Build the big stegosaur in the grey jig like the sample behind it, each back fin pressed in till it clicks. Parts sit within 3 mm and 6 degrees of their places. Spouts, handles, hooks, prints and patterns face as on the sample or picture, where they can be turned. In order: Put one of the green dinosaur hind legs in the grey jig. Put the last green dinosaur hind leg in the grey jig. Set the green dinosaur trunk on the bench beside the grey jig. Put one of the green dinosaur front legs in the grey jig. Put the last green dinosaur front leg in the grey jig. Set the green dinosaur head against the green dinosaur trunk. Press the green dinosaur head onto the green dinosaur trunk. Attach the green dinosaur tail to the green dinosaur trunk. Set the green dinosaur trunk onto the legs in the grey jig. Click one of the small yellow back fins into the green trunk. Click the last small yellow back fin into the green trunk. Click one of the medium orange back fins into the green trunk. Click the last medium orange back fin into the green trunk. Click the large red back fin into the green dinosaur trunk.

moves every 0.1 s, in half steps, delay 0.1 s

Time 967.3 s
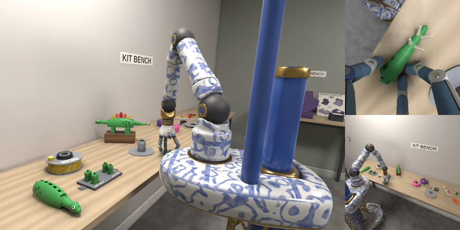C511 R497604519500600500406500534032t500456647i512507647m488507647e509468485

Rt500505500i495497500m505497500
Rt500505500i495497500m505497500
Rt500505500i495497500m505497500
Rt500507498i491495494m509495494
Rt500521493i476487480m524486480
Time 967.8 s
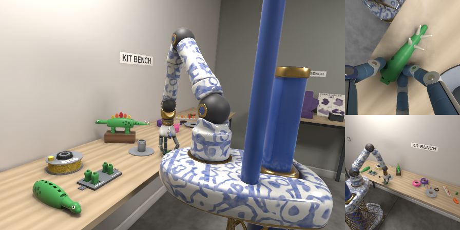C511 R497604519500600500406500534021t500461647i507504648m493504648e509468485

Rt500533486i465480464m535480463
Rt500535484i464480461m536479460
Rt500535484i464480462m536479461
Ri465480463m534479463
Rt500534485
